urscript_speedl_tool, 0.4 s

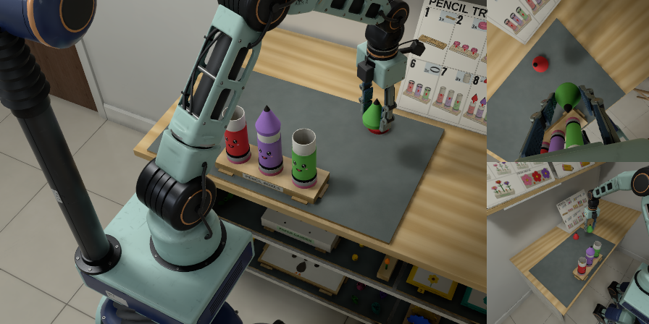R 222 1022 1039, 1 100 1, 51 0 -86, 56. Base. Camera 1189, -6 74 67, 100 8 0

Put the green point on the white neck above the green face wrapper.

speedl(in_tool([-0.187, -0.029, -0.127, 0.00, 0.00, 0.00]), a=5)
rq_move(156)
set_base([0.000, 0.000, 0.000])
